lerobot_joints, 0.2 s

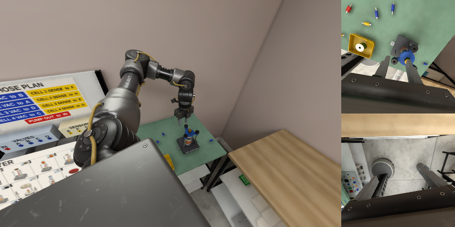R joints -21 130 23 112 -72 33 133, 421 -472 1320, 0 0 -100, 0 -100 0, 110. L joints 110 62 -123 109 -72 3 -136, 450 454 1108, 1 0 -100, 100 -1 1, 42. Torso joints 927. Head 56 41. Camera 97 70 1632, 42 63 -65, 83 -56 0
{"right_j1.pos": -21.0, "right_j2.pos": 129.8, "right_j3.pos": 23.4, "right_j4.pos": 111.7, "right_j5.pos": -71.9, "right_j6.pos": 32.7, "right_j7.pos": 132.6, "right_grip.pos": 100, "left_j1.pos": 109.6, "left_j2.pos": 62.0, "left_j3.pos": -123.4, "left_j4.pos": 109.3, "left_j5.pos": -71.8, "left_j6.pos": 2.9, "left_j7.pos": -135.5, "left_grip.pos": 38, "t1.pos": 927.4, "pan.pos": 56.1, "tilt.pos": 40.8}

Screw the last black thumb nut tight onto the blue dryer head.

{"right_j1.pos": -21.3, "right_j2.pos": 129.9, "right_j3.pos": 23.5, "right_j4.pos": 111.5, "right_j5.pos": -71.8, "right_j6.pos": 32.7, "right_j7.pos": 132.6, "right_grip.pos": 100, "left_j1.pos": 111.1, "left_j2.pos": 64.0, "left_j3.pos": -122.5, "left_j4.pos": 116.1, "left_j5.pos": -74.0, "left_j6.pos": 2.2, "left_j7.pos": -130.9, "left_grip.pos": 70, "t1.pos": 927.4, "pan.pos": 56.1, "tilt.pos": 40.8}
